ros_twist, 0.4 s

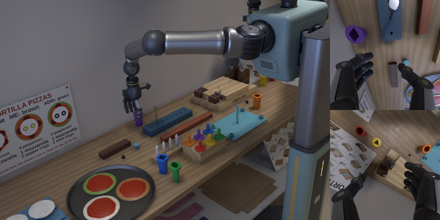R 473 -352 321, 0 0 -100, -64 77 0, 90, tips 0 -54 145, 23 53 146, 0 53 146, -23 53 147. L 567 454 141, 5 3 -100, -98 20 -4, 58, tips 0 40 145, 23 -36 147, 0 -35 147, -23 -36 147. Base. Camera -710 1301 949, 69 -56 -47, -66 -75 -8

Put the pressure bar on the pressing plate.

right_twist: {linear: {x: 0.000, y: 0.001, z: 0.000}, angular: {x: 0.00, y: 0.00, z: 0.00}}
right_gripper: {position: 0.090}
right_thumb: {thumb_x: 0.000, thumb_y: 0.000, thumb_z: 0.000}
right_index: {index_x: 0.000, index_y: 0.000, index_z: 0.000}
right_middle: {middle_x: 0.000, middle_y: 0.000, middle_z: 0.000}
right_ring: {ring_x: 0.000, ring_y: 0.000, ring_z: 0.000}
left_twist: {linear: {x: -0.029, y: 0.209, z: -0.094}, angular: {x: -0.05, y: 0.04, z: 0.36}}
left_gripper: {position: 0.056}
left_thumb: {thumb_x: 0.000, thumb_y: -0.002, thumb_z: 0.000}
left_index: {index_x: 0.000, index_y: -0.005, index_z: 0.000}
left_middle: {middle_x: 0.000, middle_y: -0.005, middle_z: 0.000}
left_ring: {ring_x: 0.000, ring_y: -0.005, ring_z: 0.000}
cmd_vel: {linear: {x: 0.000, y: 0.000}, angular: {z: 0.000}}
